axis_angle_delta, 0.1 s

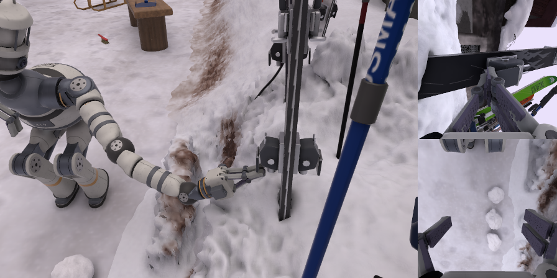R 402 62 651, 0 0 -100, 0 100 0, 120. L 495 824 581, 13 87 47, -8 -46 88, 0. Camera 1138 734 1122, -83 -5 -56, -4 100 -3

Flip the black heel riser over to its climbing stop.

right position: 0.0 0.0 0.0
left position: -0.2 -1.3 0.3; rotation: -0.53 0.18 -0.83 0.2; gripper: 0.0
